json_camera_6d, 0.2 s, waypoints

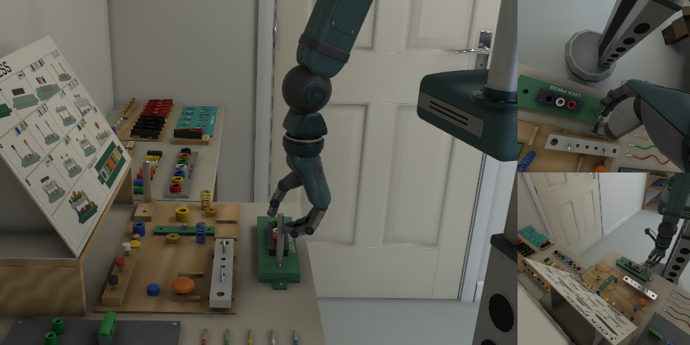R 40 78 1016, -58 64 51, 72 70 -6, 22, tips 15 28 124, 24 65 125, 7 65 125. Base. Camera 558, 3 -93 -37
{"arm": {"position": [0.040, 0.078, 1.016], "rotation": [0.388, -0.329, 0.861, 0.717, 0.695, -0.057], "gripper": 0.022, "thumb": [0.015, 0.028, 0.124], "index": [0.024, 0.065, 0.125], "middle": [0.007, 0.065, 0.125]}, "base": [0.000, 0.000, 0.000]}

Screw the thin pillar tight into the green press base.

{"arm": {"position": [0.041, 0.078, 1.017], "rotation": [0.023, -0.371, 0.928, 0.784, 0.582, 0.213], "gripper": 0.023, "thumb": [0.015, 0.029, 0.124], "index": [0.023, 0.066, 0.125], "middle": [0.007, 0.065, 0.125]}, "base": [0.000, 0.000, 0.000]}
